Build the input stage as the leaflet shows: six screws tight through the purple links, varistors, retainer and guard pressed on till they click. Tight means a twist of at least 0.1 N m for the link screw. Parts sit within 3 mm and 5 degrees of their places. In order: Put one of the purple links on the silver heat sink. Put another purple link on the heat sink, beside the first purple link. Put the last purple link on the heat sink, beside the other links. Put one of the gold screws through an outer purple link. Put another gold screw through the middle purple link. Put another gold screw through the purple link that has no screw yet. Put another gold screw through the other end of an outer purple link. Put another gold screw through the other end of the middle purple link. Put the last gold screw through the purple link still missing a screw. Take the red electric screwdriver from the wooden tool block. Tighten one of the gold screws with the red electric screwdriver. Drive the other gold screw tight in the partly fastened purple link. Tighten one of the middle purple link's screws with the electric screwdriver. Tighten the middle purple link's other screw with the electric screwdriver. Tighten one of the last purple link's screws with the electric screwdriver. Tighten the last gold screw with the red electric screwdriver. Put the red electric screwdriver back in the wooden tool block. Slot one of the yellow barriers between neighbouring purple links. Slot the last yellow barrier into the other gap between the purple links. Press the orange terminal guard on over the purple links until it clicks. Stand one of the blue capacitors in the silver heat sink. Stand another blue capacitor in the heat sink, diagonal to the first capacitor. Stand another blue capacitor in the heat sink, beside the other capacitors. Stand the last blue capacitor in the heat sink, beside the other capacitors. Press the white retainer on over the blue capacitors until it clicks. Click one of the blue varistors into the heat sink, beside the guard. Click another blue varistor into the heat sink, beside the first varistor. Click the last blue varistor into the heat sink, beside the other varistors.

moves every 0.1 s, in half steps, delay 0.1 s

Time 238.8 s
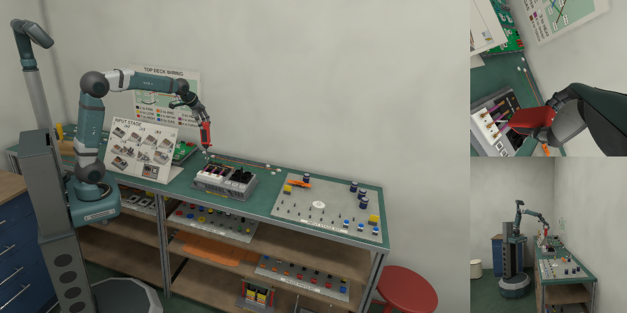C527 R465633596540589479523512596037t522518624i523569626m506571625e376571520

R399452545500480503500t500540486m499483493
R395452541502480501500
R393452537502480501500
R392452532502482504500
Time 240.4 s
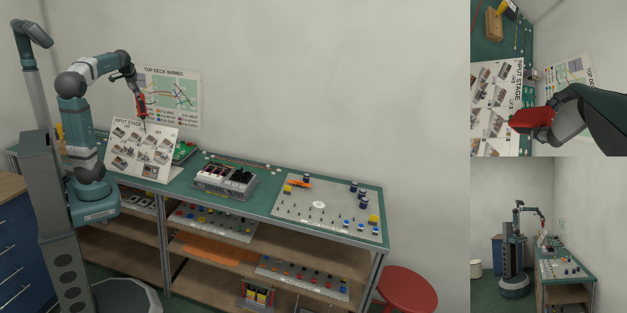C527 R379611624539592507460510591037t522518624i523569626m505571625e364570508

R380500536502476504500
R379500538502476504500
R379498538500478503500
R379500535499478504500
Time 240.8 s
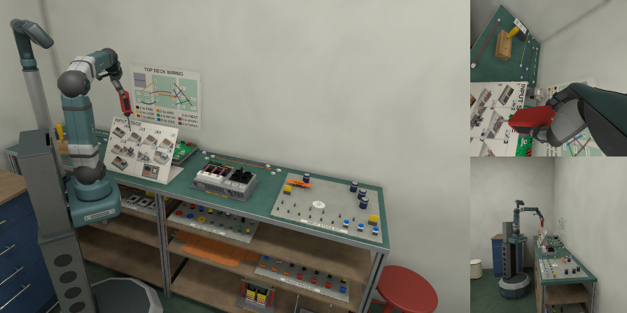C527 R357611631535593513446509583036t524518624i523569626m505570625e363570514

R379502532500478503500
R380508530500480503500
R382518535500482503500
R388528540500484503500
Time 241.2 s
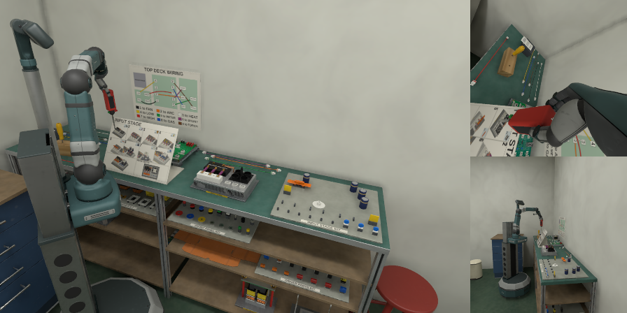C527 R334613638531593517434508575036t524518624i523569626m505570625e360571524

R392536544500486503500
R395544546500488503500
R398550546500488503500
R399550545500488503500
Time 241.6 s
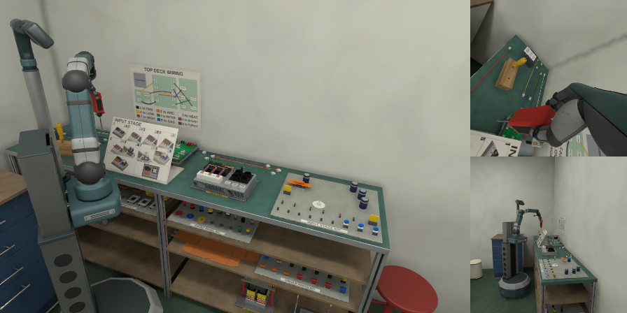C527 R313622648528594519427508568036t524518624i523569626m505570625e353575537

R399550542500490503500
R396550539500490503500
R396550536500490503500
R394548532500490503500
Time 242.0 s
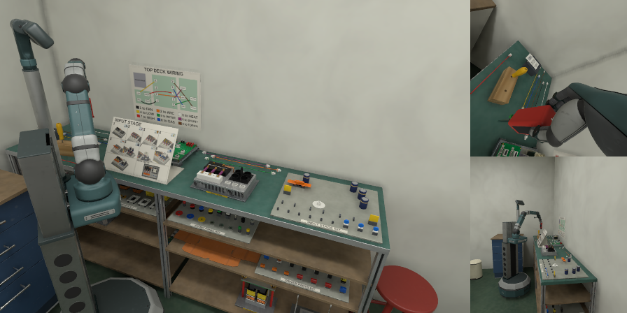C527 R293632656525595520422507563036t524518624i523569626m505570625e344583550

R394548527500490503500
R395548522500490503500
R398546519499490502500
R417544515500492500500
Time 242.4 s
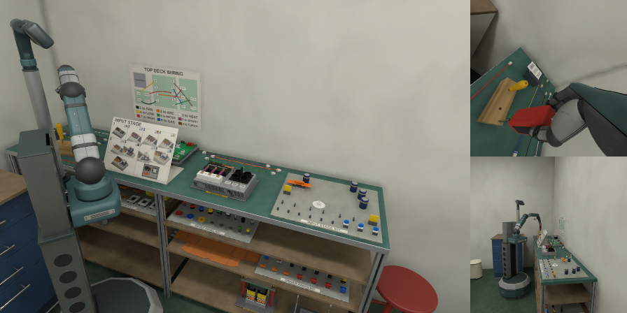C527 R273641661523595521418507557036t524518624i523569626m505570625e332595561

R448544508502494501500
R480532501t498540486
R495514496
hold
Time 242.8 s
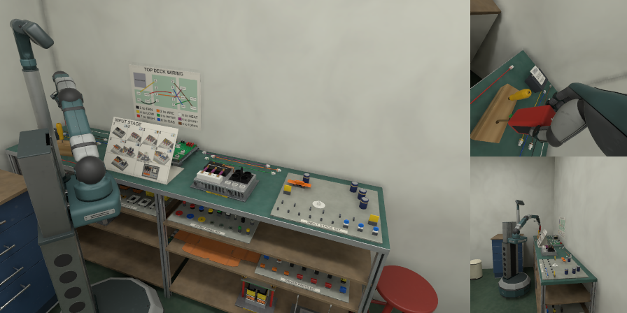C527 R266648662522595522417506555036t524518624i523569626m505570625e329599563

hold
hold
hold
hold
hold
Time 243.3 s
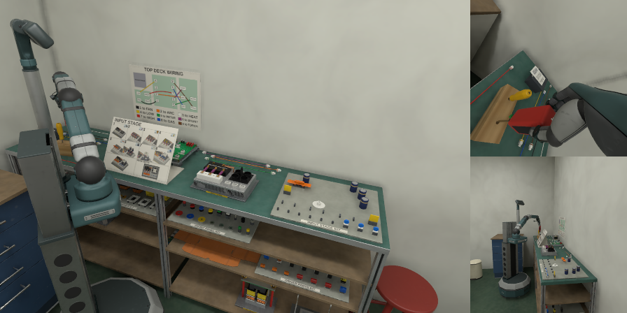C527 R266648662522595522417506555036t524518624i523569626m505570625e329599563

R504500501
R507500504
R507500504500502500500
hold
hold
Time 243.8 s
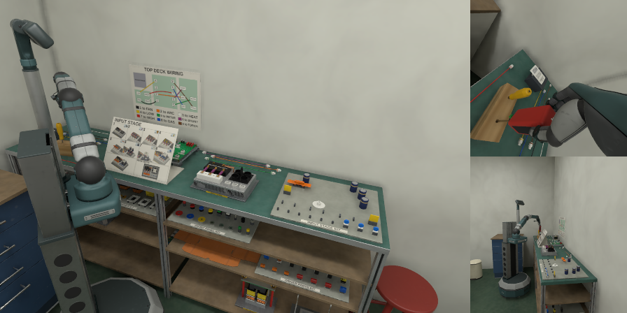C527 R267649663522595522417506556036t524518624i523569626m505570625e329599564

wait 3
Rt497540486
hold
hold
R498498499500498500500
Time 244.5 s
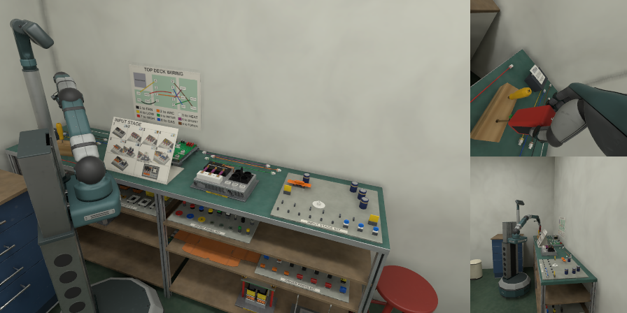C527 R267649663522595522417506556036t523518624i523569626m505570625e329599564

R498498496501498498500
R498498496501496498500
R498498496
R498498496501498498500
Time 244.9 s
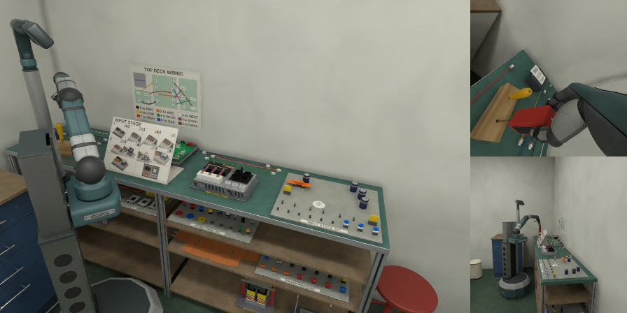C527 R267649663522595523416507554036t523518624i523569626m505570625e329599563

R498500496501498498500
R498504496
R498510499
R500510500
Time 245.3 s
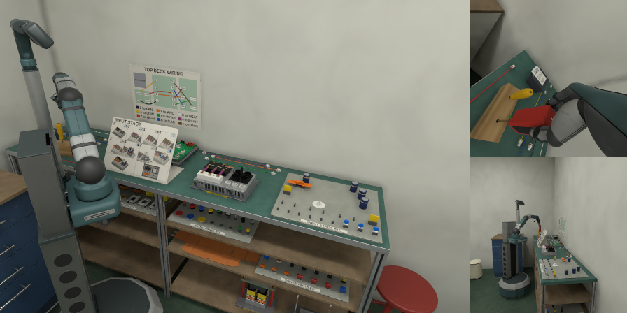C527 R266650662522595524416507553036t523518624i523569626m505570625e329599563

hold
hold
hold
hold
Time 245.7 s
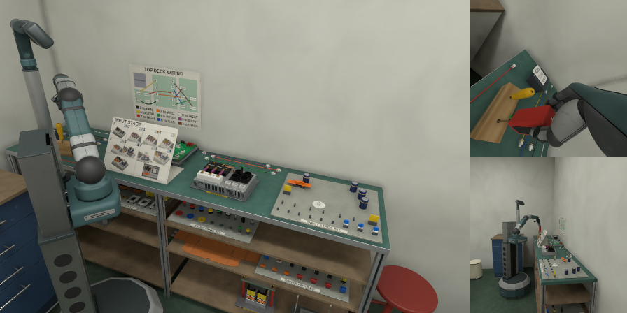C527 R266651662522595524416507553036t523518624i523569626m505570625e329599563

R500522497
R500548497
R501560498
R500554500
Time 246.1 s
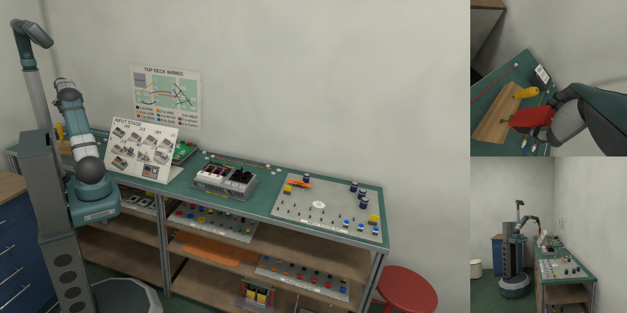C527 R266659662522595524416507553036t523518624i523569626m505570625e329599563

R501538498
R500522497
R500508497
hold
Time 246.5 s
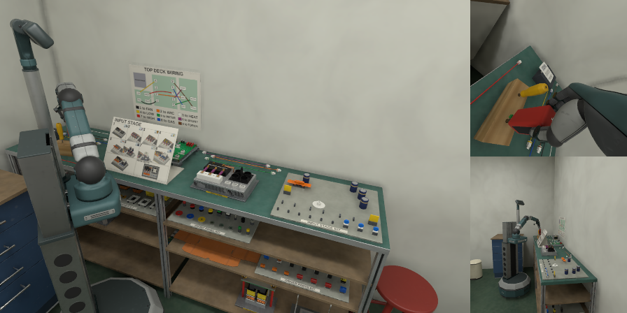C527 R266665662522595524416507553036t523518624i523569626m505570625e328600564

R500498500
hold
Rt498530492i499483495m501488496
R501498498t499511499i500494499m500496499
Rt500499500i500501500m500501500
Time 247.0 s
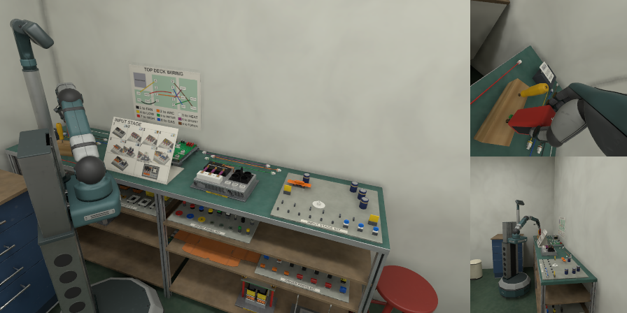C527 R266665662522595524416507553037t523517625i524569626m506571625e328600564

Rt500498500i499504500m499503500
Rt500496499i499505500m499505500
Rt496487499i500518499m500517499
Rt494486499i500519499m501518499
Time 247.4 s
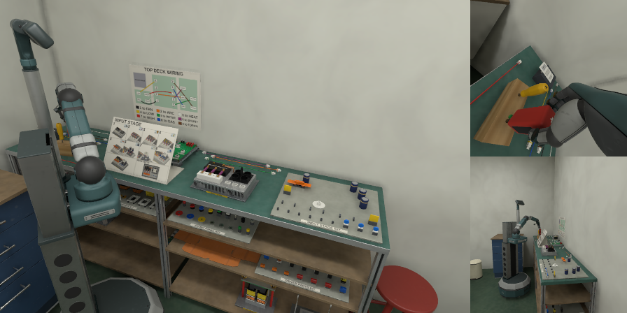C527 R266665662522595524416507553051t523511624i523577626m505578625e328600564

Rt494491500i501514499m501512500
Rt495498500i501504499
Ri501500500
hold
hold
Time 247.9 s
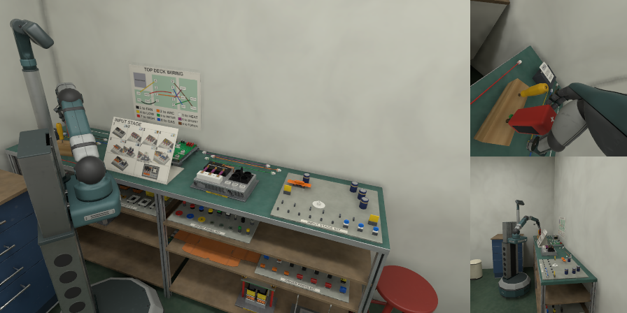C527 R266665662522595524416507553071t516503624i524590625m506590625e328600564

R500470500
R500442500m501500500
R500426500
R501436498
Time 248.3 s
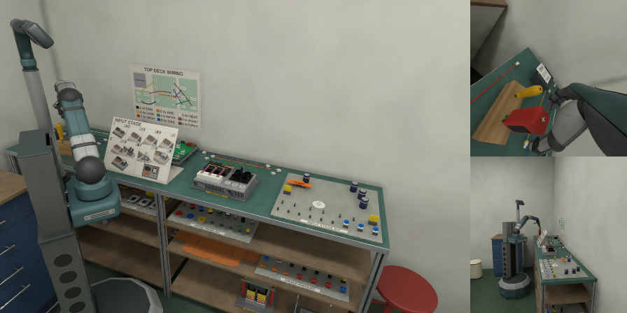C527 R266656662522595524416506553071t516503624i524590625m506590625e329599563

R500460500500500500500
hold
hold
hold
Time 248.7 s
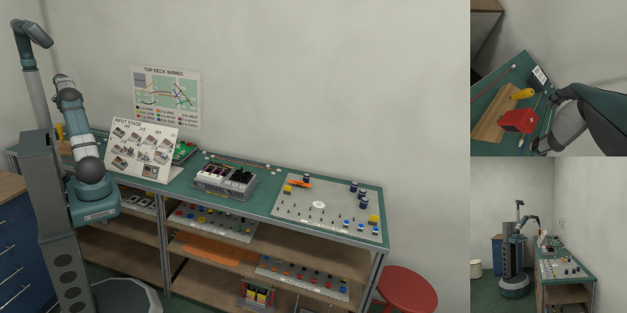C527 R266651662522595524416507553071t516503624i524590625m507590625e329599563

R501500498
hold
Rt500499501i499503501m499494499
Rt499494501i496508501m498478491
Rt500488500i494512499m499458469
Rt500487499i493512498m500462455
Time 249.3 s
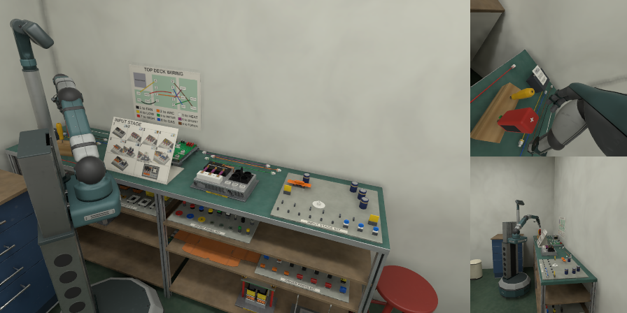C527 R266651662522595524416507553069t515497625i521598626m504565614e329599563

Rt501491498i495508498m502478461
Rt500495499
Rm500499492
hold
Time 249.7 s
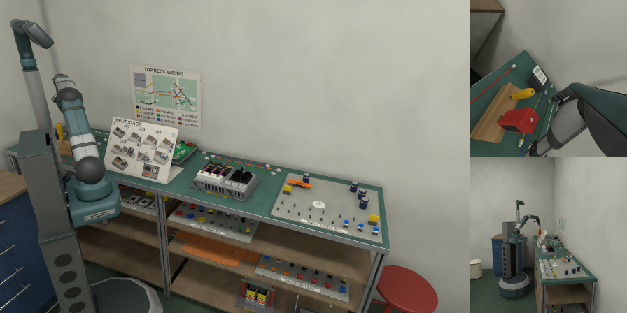C527 R266651662522595524416507553072t515487623i516605624m506544575e329599563

R500498500t500506501i500495501m500500499
R500488500t500514501i500488501
R500478500t500514501i500487501
R501482498t500511501i499491500
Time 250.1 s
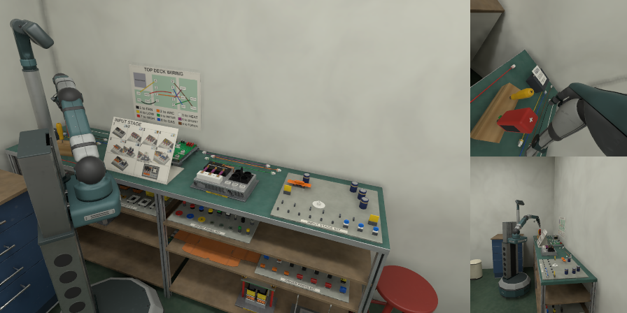C527 R266649662522595524416506553055t515498625i516593626m506544574e329599563

R501492498i500490499
Rt500503498i500489499
Rt500508499i500490499
R500500500t500510500i500488500
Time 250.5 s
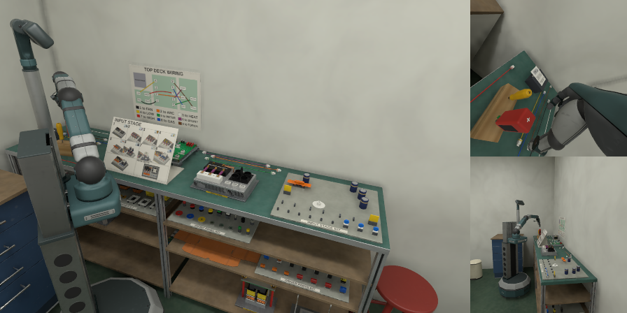C527 R266648662522595524416506553041t515506624i515581625m506544574e329599563

Rt500511500i500488501 B500500498
Rt500511500i500489500 B500500491
Rt500509500i500488500 B500500479
R503500500t500509500i500494500 B500500467
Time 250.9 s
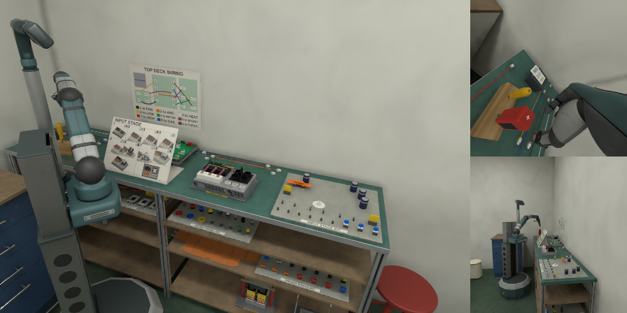C527 R270648664523594523417507555021t515519624i515567625m506544574e330599564

Rt500510500i500495500 B500500457
Rt500511500i500497500 B500500448
R502498501t500507498i501489497m500500499 B500500439
Rt500503500i500498500m499500500 B500500431
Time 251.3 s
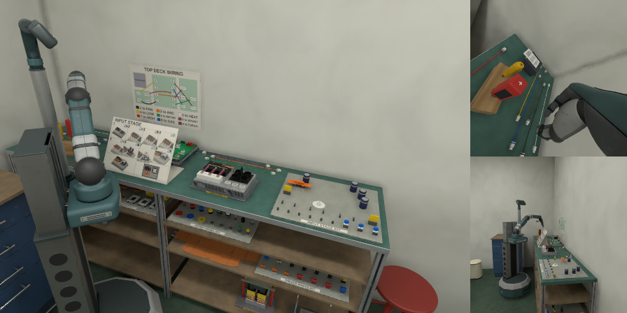C527 R294648674526594520425507566006t515531624i516560625m506544574e339599566

R503500499t501509497i502491497m500500499 B500500425
R501500498t502521493i503483493m500500497 B500500420
Rt500501500i500499500m501500500 B500500417
Rt500505499i500497499m500500499 B500500414
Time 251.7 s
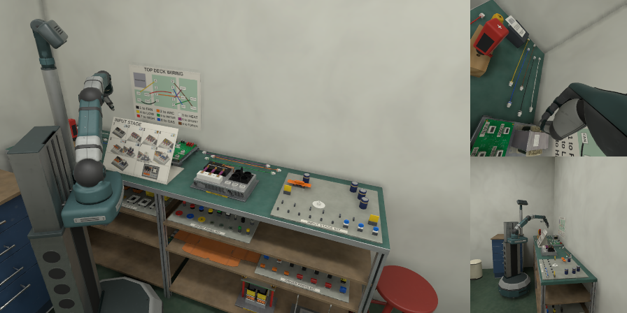C527 R334648682530594514442507581000t516540622i517551622m506544572e354599567

Rt499493503i498510503m500500502 B500500414
B500500416
B500500419
B500500423
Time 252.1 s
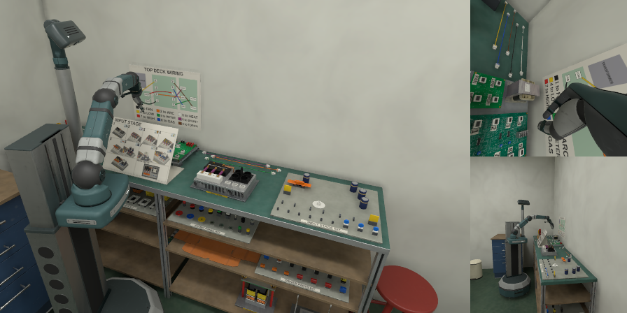C527 R377648681532594506463507593003t515534624i516560625m506544574e369599564

B500500429
B500500437
B500500444
B500500453
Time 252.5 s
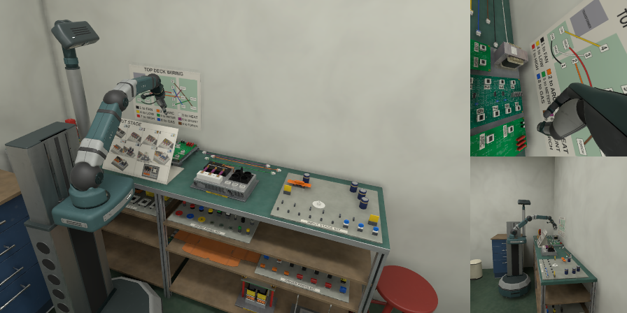C527 R410648673533594500481507598004t515533625i516560625m506544574e381599560

R500500500 B500500464
R498500500 B500500476
B500500487
R496498501 B504500495
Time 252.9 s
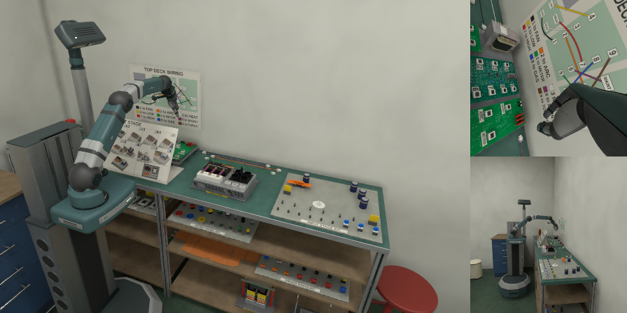C527 R423648668533595498488507599004t515533625i516560625m506544574e385599557

R498498500 B516500500
B532500501
B546500500
R506500497 B555500500
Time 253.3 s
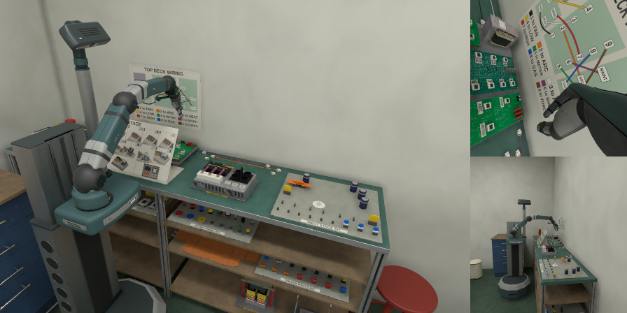C527 R434648664533594498489507599004t515533625i516560625m506544574e395599553

B558500500
B555500500
B545500500
B531500500
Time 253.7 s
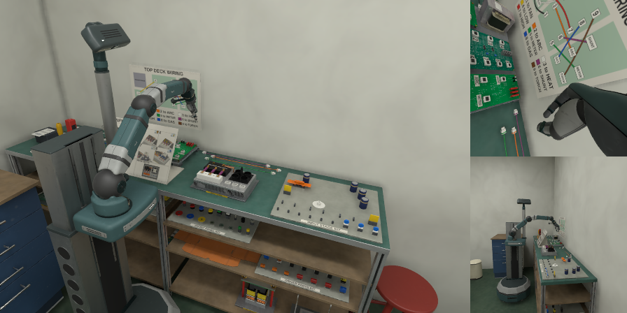C527 R455648657532595498489506599004t515533625i516560625m506544574e416599546

B514500500
B503500494
B499500483
B499500469
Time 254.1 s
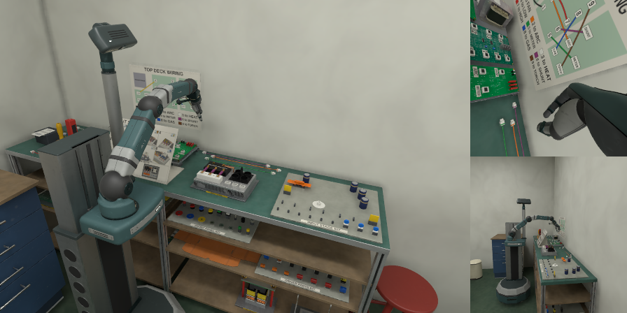C527 R460648654533594497490507599004t515533625i516560625m506544574e420599544

R507500497 B500500456
B500500445
B500500435
R501500498 B500500428
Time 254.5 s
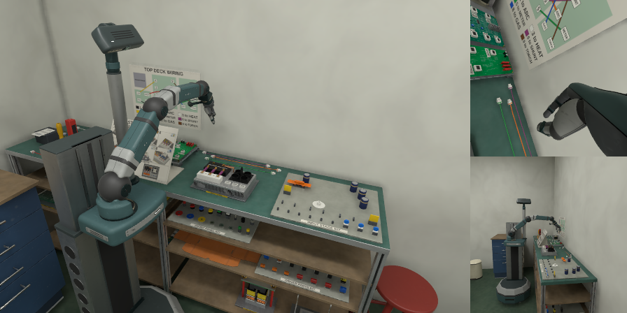C527 R484648641532594492505507600004t515533625i516560625m506544574e428599538

B500500422
B500500419
B500500418
B500500419
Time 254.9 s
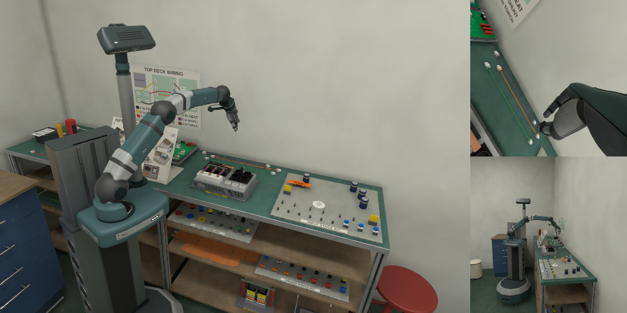C527 R516648615529594485527507596004t515533625i516560625m506544574e438599527

B500500422
B500500428
B500500436
B500500445
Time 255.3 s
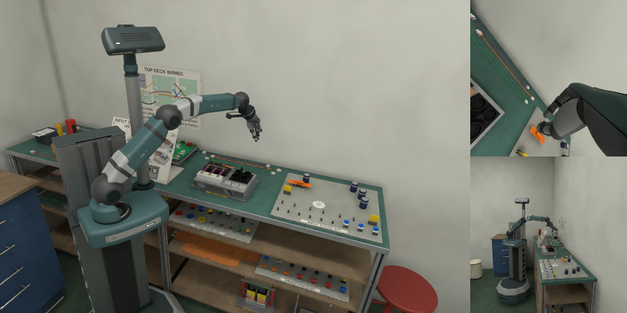C527 R539648585526594480546507588004t515533625i516560625m506544574e445599515

B500500456
R499498501 B500500468
B500500481
R499500502
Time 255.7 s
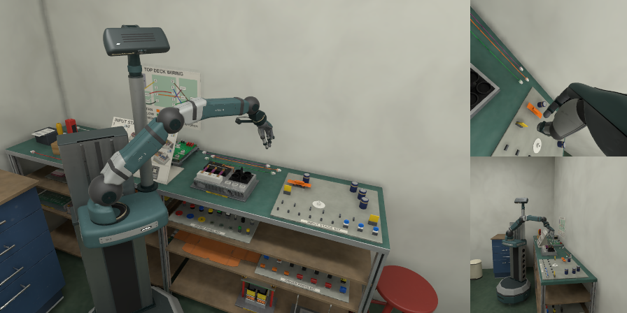C527 R548648570523595477555506583004t515533625i516560625m506544574e447599509

R499500502
hold
hold
hold
E505498
